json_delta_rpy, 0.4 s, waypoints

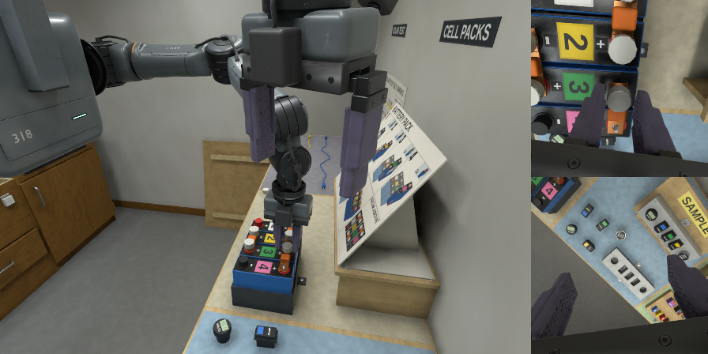R 603 -217 452, 2 6 -100, 85 -53 -2, 94. L 559 44 133, 0 0 -100, 99 -12 0, 30. Base. Camera 621 -468 563, -19 87 -45, 98 20 -2

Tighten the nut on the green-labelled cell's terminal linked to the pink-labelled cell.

{"right": {"position": {"x": 0.2, "y": 0.1, "z": 0.1}}, "left": {"position": {"x": 0.8, "y": -0.5, "z": 0.6}, "rotation": {"roll": 0.0, "pitch": 0.0, "yaw": 55.1}}, "base": {"forward": 0.1, "left": 0.5, "turn_left": 0.0}}
